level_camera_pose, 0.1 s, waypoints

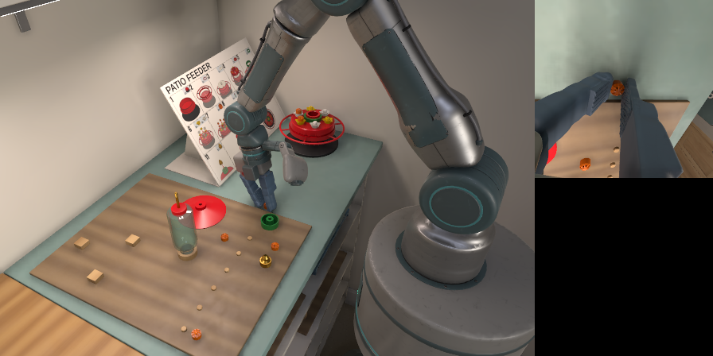R -3 681 776, 21 97 -14, 81 -26 -53, 16. Base. Camera 694, -1 61 79, 100 1 0
R499670444521597486581474447016 B500500500

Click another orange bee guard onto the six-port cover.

R499667444521597486581474447014
